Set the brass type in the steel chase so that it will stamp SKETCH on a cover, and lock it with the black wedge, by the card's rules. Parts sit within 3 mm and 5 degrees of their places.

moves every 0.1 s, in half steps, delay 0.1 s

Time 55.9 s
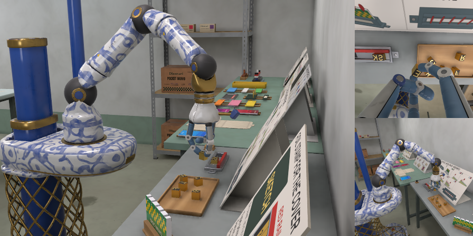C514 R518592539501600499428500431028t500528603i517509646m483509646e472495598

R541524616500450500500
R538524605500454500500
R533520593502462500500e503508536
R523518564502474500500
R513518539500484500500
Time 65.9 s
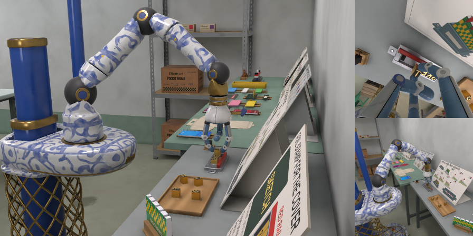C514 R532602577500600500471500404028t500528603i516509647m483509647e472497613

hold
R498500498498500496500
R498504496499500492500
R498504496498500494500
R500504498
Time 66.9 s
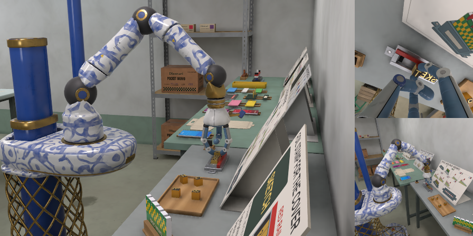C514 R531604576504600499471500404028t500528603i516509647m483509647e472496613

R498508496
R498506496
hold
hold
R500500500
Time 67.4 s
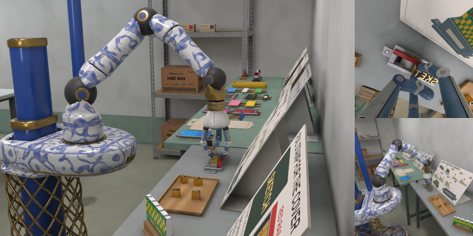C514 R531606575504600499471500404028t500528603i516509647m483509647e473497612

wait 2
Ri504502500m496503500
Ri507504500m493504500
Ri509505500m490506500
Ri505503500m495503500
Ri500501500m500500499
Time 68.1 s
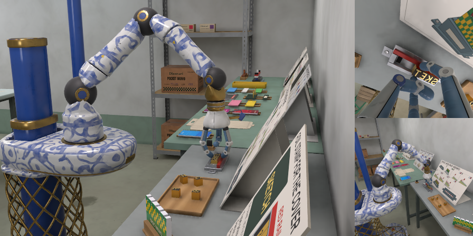C514 R531606575504600499471500404036t500528603i522512647m478513647e473497612

Ri498499500m503498500
hold
Ri498499499m502499500
hold
hold
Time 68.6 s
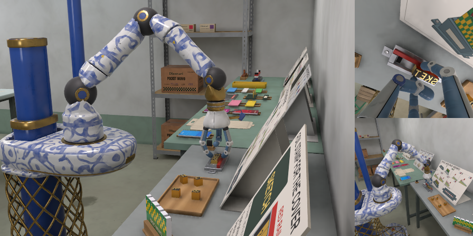C514 R531606575504600499471500404036t500528603i522512647m478512647e473497612

R500492500
R498482498500498500500
R495478488500494500500
R490480473500488502500
R480486448500474502500
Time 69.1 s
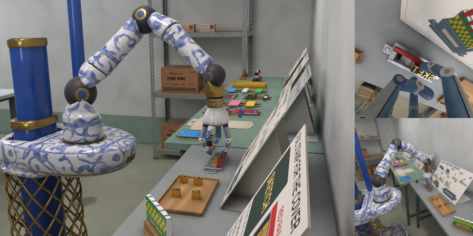C514 R530602573504600499474500403036t500528603i521512646m478512647e471495611

R470494425500462502500
R462500403500454502500
R457500392498448502500
R453500386498444504500
R455500388500444504500
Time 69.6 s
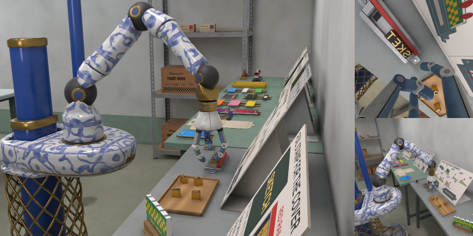C514 R521601550502600500513499401035t500528603i521512646m478512647e470493597

R460500398500450502500e499508438
R465500411500456502500
R475502438498470502500
R483502461498482500500
R493500483
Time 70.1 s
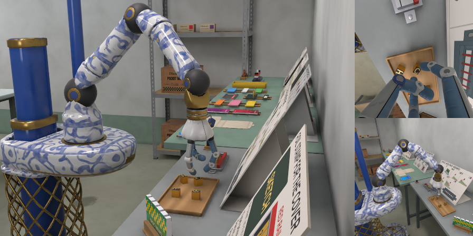C514 R512602529500600501548500412035t500528603i521512646m478512647e469494582

R498498496500498500500
hold
R500500500
R500502500
R500510502498500502500
R498518502
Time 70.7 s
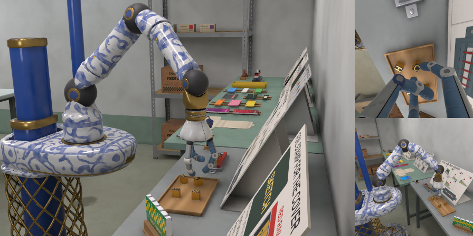C514 R511602527500600500551500414036t500528603i521512646m478512647e469495580

R498520502
R498518500
R500516500
R500512500
R500506500
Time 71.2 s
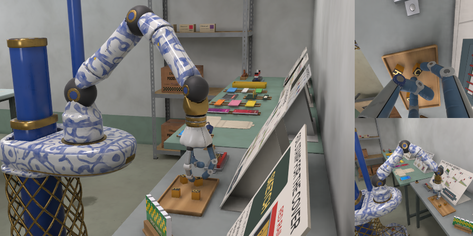C514 R511606527499600499551500414035t500528603i521512646m478512647e471496580

hold
hold
Ri496498500m505497500
hold
hold
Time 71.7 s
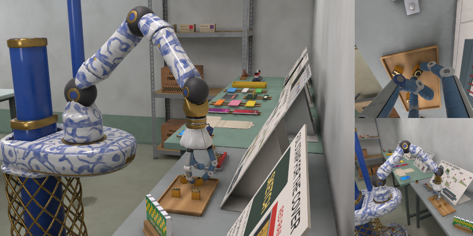C514 R511608527499600499551500414035t500528603i520512646m479512647e471497579

hold
Ri498499500
Ri497498500m502500499
Ri495497500m503500499
Ri495497500m504500499
Ri495498499m505500499
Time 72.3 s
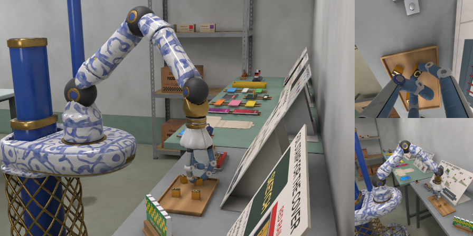C514 R511608527499600499551500414029t500528603i517509647m483510647e471497579

Ri495499498
Ri495500497m506499498
Ri496501496m507499497
hold
R500490500
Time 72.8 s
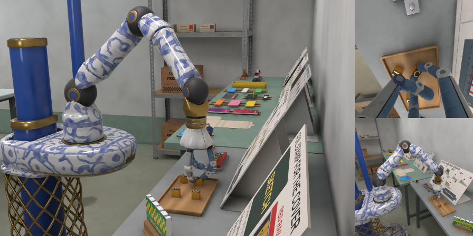C514 R511608527499600499551500414028t500528603i516509647m483510647e471497579

R500480500
R500468502500496500500
R502462506500492500500
R507464517500478500500
R514472531500458500500
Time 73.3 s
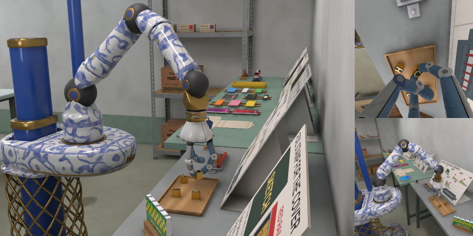C514 R511603527500600499553500415028t500528603i517510645m484510646e469494581

R520486548500436500500
R525496560500418500500
R527498568502410500500
R528498571502406502500
R528498571500406500500
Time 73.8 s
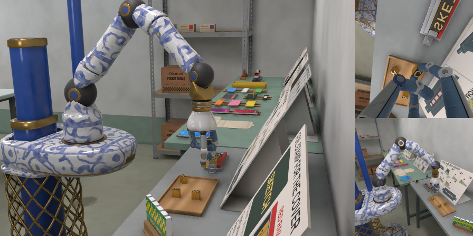C514 R516598541500600500592500462028t500528603i517510645m484510646e465490584

R528500571500406500500
R528500573502406500500e501496514
R528500573502404500500
R528500571500404498500
R527498568500406498500
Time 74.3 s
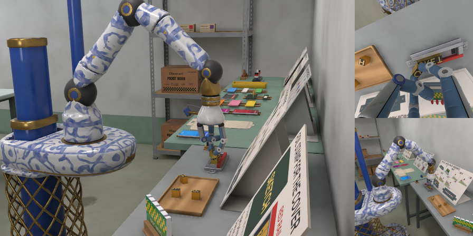C514 R524598560500600500588500547028t500528603i517510645m484510646e464489587

R525498564500416500500
R522500556500428500500
R515506537502448498500
R508512523502468498500
R505516510500486500500
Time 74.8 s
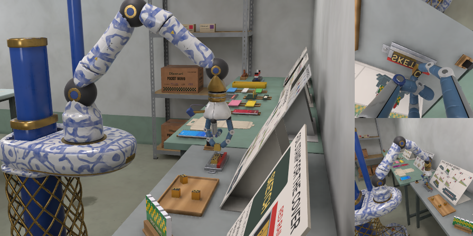C514 R531599575500600500535500594029t500528603i517510645m484510646e465489588

R502516504500496500500
R500510500
hold
hold
hold
R498500498498498500500
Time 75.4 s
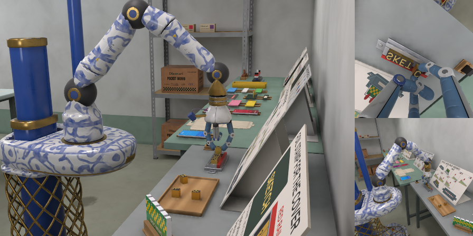C514 R531602576501600500529499596029t500528603i517510645m484510646e467491588

R498502494498492498500
R498504494498492498500
R498506496498496498500
R500508500
R500506500
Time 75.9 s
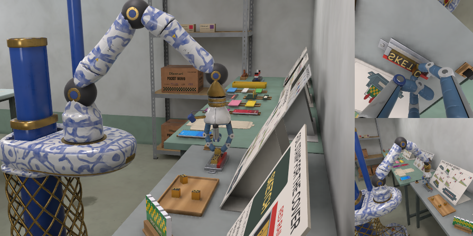C514 R531603575502600499525500597028t500528603i517510645m484510646e467491587

R500506498
R500506498
R500506498
R498506496
R498506496
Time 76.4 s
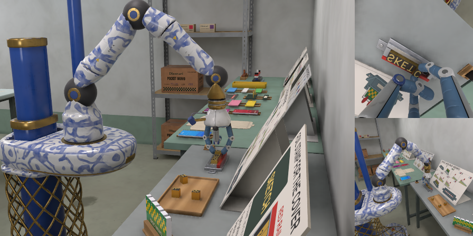C514 R531605575502600499525501597028t500528603i517510645m484509646e468491587

R498506498
hold
hold
hold
hold
hold
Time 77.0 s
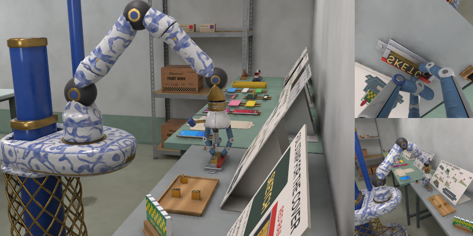C514 R531606575502600499525501597029t500528603i517511646m484510646e468492587

Ri506503500m492505500
Ri509505500m490506499
Ri511506499m491505498
Ri504502500m496502500
Ri498498501m501499501
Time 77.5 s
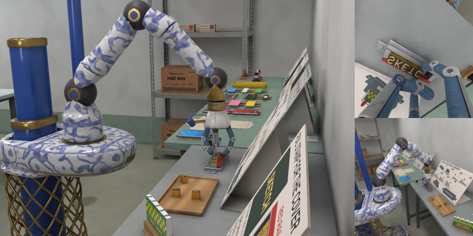C514 R531606574502600499525501597042t500528603i525516645m476515645e468492587

Rm503498502
Ri496497501
hold
Rm501499500
Rm501499500
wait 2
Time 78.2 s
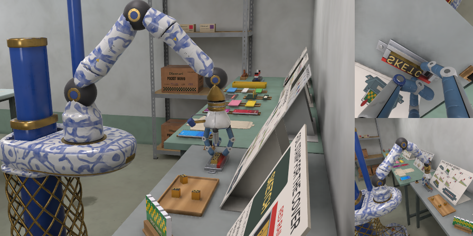C514 R531606574502600499525501597036t500528603i521512646m478513647e468492587

R500490500
R498482498
R493478489500506500500
R484480475502514500500
R468486451502526500500
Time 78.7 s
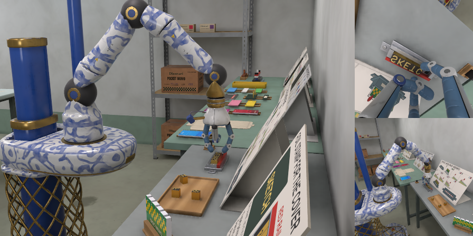C514 R530603573502600499528500596036t500528603i521512646m479513647e466490587

R452494428502538502500
R439500411502550502500
R432500398500556502500
R428500394500558502500e478492476
R430500394502558502500e482496474
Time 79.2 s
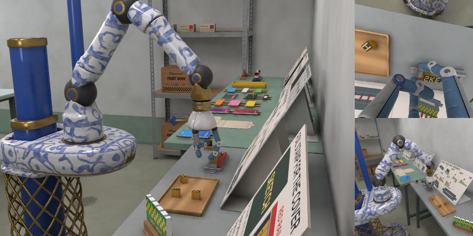C514 R515601552501600500564500577036t500528603i521512646m479513647e460487581

R436500402502552502500
R445502417500544502500
R461502443498532502500
R477502466498520502500
R489502483500510500500
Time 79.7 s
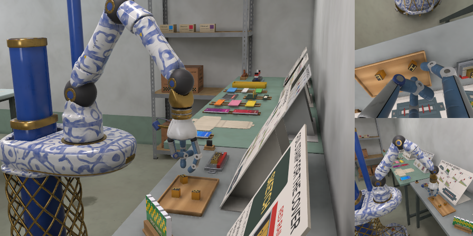C514 R501602531500600500589500545036t500528603i521512646m479513647e456487574

R496500494
hold
hold
R500510500498500502500
R498518500
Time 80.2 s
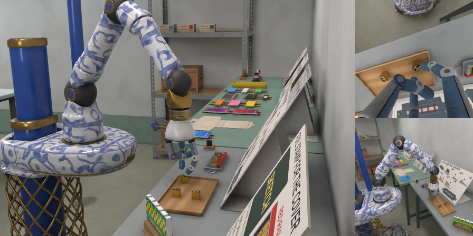C514 R500602529500600500590500543036t500528603i521512646m479513647e456487573

R498520500
R500518500
R500516500
R500512500
hold
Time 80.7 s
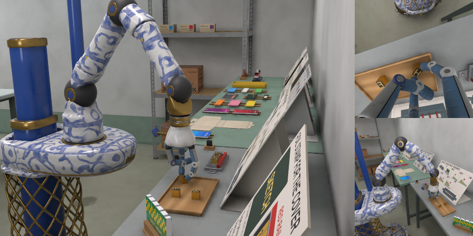C514 R499607529499600500590501543036t500528603i521512646m479513647e458489572

hold
hold
Ri495497500m505497500
hold
hold
hold
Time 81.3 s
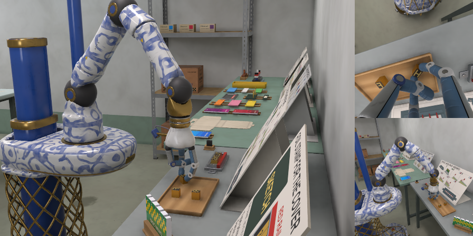C514 R499607529500600500590501543031t500528603i518511647m482511647e458489572

Ri498499500m502499499
Ri497499500m503498499
Ri496499500m504498499
Rm505498498
Ri496499499
Ri496499498m506499498
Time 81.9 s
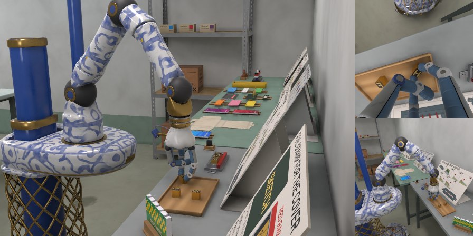C514 R499607529500600500590501543029t500528603i517509647m483509647e458489572

hold
hold
R500492500
R500480500
R502468502500502500500
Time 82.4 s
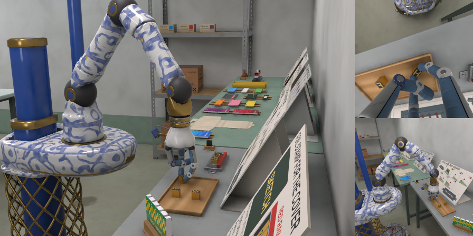C514 R499607529500600500590501543028t500528603i517509647m484509647e458489572

R504462506500508500500
R510466521500524500500
R521474536500542500500
R534486555500564500500
R543494568502580500500
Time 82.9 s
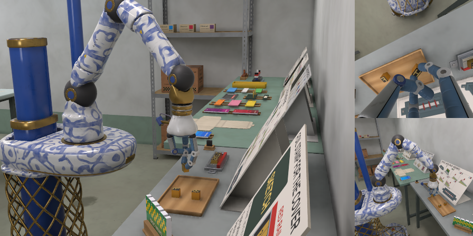C514 R502599533500600499596500527028t500528603i517509647m484509647e456485577

R546498576502590500500
R548500580500594500500e527508558
R548500582500596500500e527510562
R548500580502596498500
R548500578502596498500
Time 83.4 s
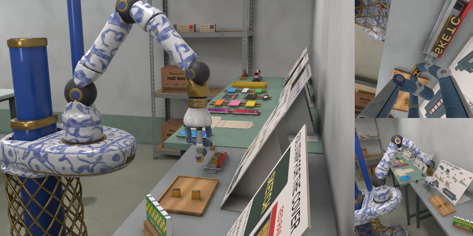C514 R514598553499600500585501448028t500528603i517509647m484509647e462487592

R548500580502596500500
R550498582500596500500
R548500578500594500500
R542500572500586500500
R535500561500574498500
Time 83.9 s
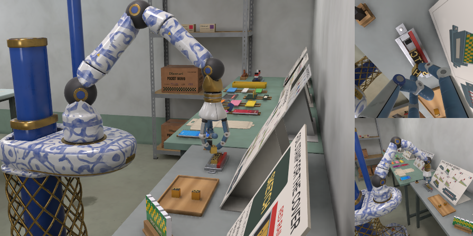C514 R528598574499600500514500401028t500528603i517509647m484509647e468492607

R527506544500552498500
R516514527502532500500
R507516511502516500500
R502516502
R500510500500500498500
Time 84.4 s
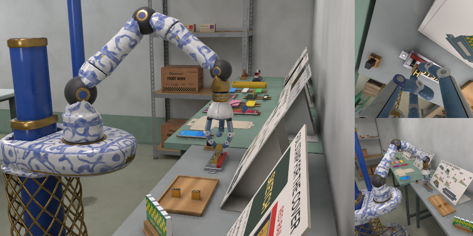C514 R534601584499600501472500404028t500528603i517509647m484509647e471496614

hold
hold
hold
R498500498
R496500496
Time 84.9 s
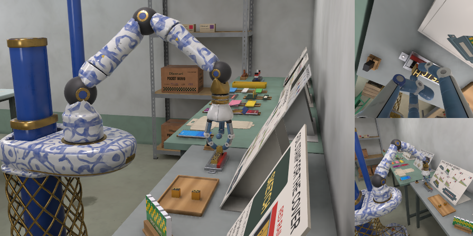C514 R534602585500600501472501404028t500528603i517509647m484509647e472497614

R497502492498500502500e503506508
R498504494
R500506498
R498506500
R498504500
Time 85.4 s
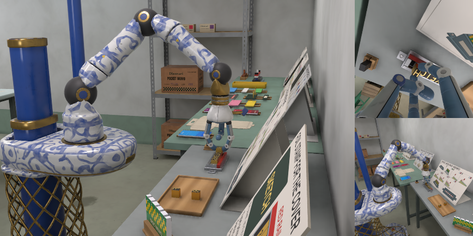C514 R534603583499600500472500404028t500528603i517509647m484509647e473498615

R500506500
R500506498
R498508496
R498508496
R498506496
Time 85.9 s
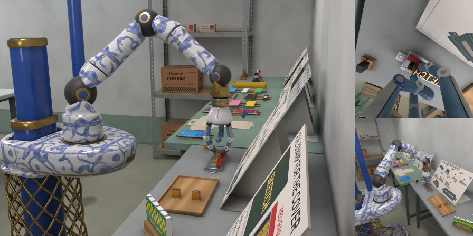C514 R533605583499600500472500404028t500528603i517509647m484509647e473498615

hold
R500502500
hold
hold
hold
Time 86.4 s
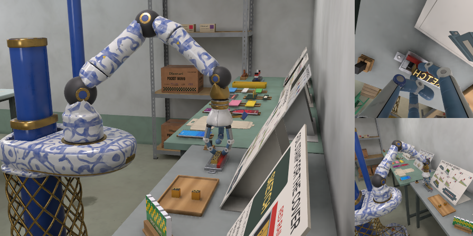C514 R533606582499600500472500404028t500528603i518509647m484509647e474499615

Ri505503500m493504500
Ri508505500m490506500
Ri510506500m491505499
Ri504503500
Ri499500500m501500500
Ri496498500m503499501
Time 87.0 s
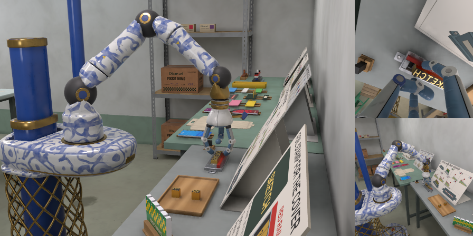C514 R533606582499600500472500404041t500528603i526514647m475514646e474499615

hold
Ri498499500
hold
hold
R498490498
R498480502
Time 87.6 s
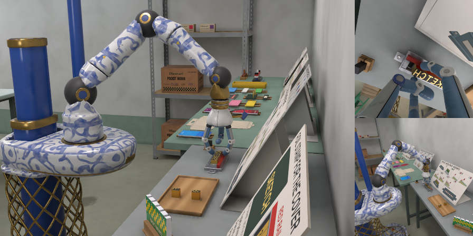C514 R533606582499600500472500404036t500528603i522512647m478513647e474499615

R497474516
R493476534
R487486567
R480494595500502500500
R479498609
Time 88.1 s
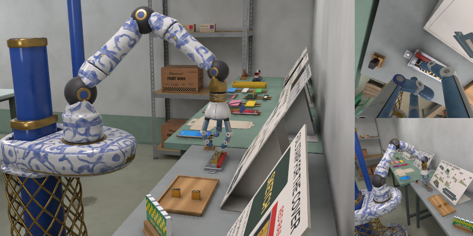C514 R532601590499600500472500404036t500528603i522512647m478513647e469495618

R477500607500502500500
R483500583
R490500551
R496500522502500500500
hold
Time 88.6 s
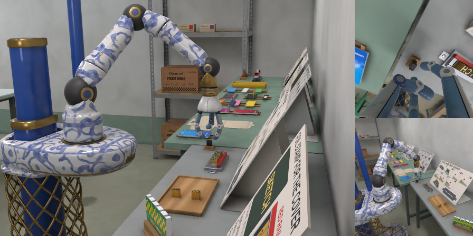C514 R527601613500600499470499405036t500528603i522512647m478513647e461493628

hold
hold
R502508504
R503516508
R503518508
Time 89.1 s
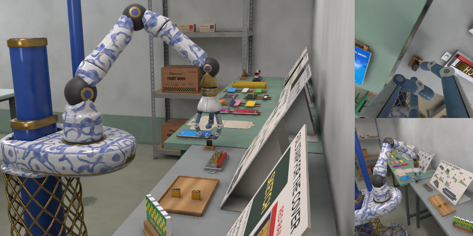C514 R527601614500600500470500405036t500528603i522512647m478513647e462493628

R502516504
R500514500
R498512498
hold
hold
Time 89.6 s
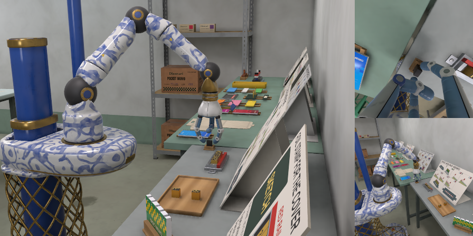C514 R528606615500600500470500405036t500528603i522512647m478513647e464495629

R500500500
hold
Ri493497500m507496500
hold
hold
hold
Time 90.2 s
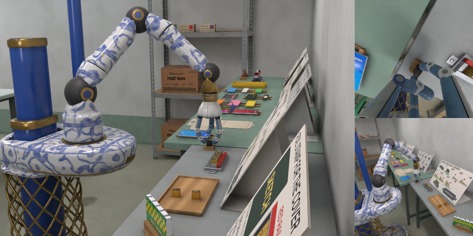C514 R528606615500600500470500405033t500528603i519511647m481511647e464495629

Ri496498499m504498499
Ri494497498m505497498
Ri493497497m507497497
Ri492498496m508498497
Ri491499495m509499496
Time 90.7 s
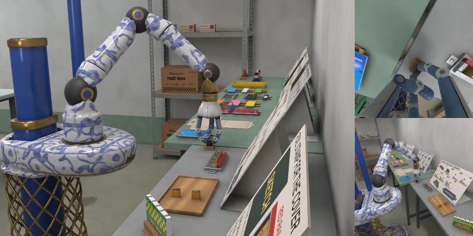C514 R528606615500600500470500405027t500528603i516508647m484508647e464495629

Ri491500495m510500496
hold
hold
R500490500
R500478500
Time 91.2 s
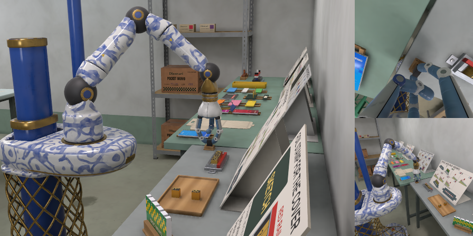C514 R528606615500600500470500405026t500528603i516508646m484508647e464495629

R500466500
R500462498
R503466486
R509474469
R517486441502500500500
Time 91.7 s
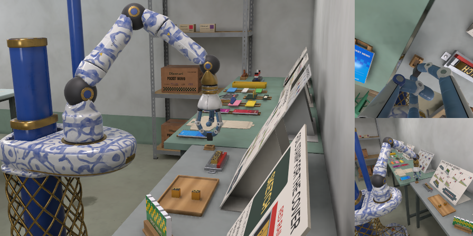C514 R528599615500600500470500405026t500528603i516508646m484508647e461492628

R523496416
R526500402504498498500
R524500404e533514459
R518504427502500498500e529514470
R512510457e520512482
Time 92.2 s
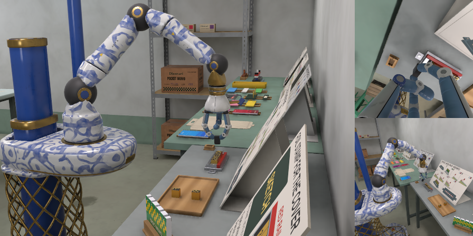C514 R533596593501600503471503404026t500528603i516508646m484508647e467494618

R506512480e513508491
R501510492e506506498
R500506500
hold
hold
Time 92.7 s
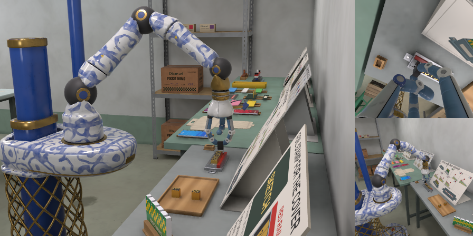C514 R535599587501600503471503404026t500528603i516508646m484508647e470496615

hold
R500500498502500502500
R500502496502500504500
R498506494502498504500
R498508496
R498510496500500502500
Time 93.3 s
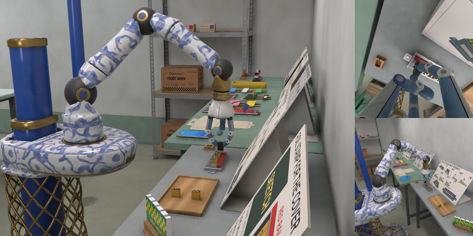C514 R535600587499600504471504404026t500528603i516508646m484508647e472497615

R500510498
R500510500
R500510500
R498510500
R498510500
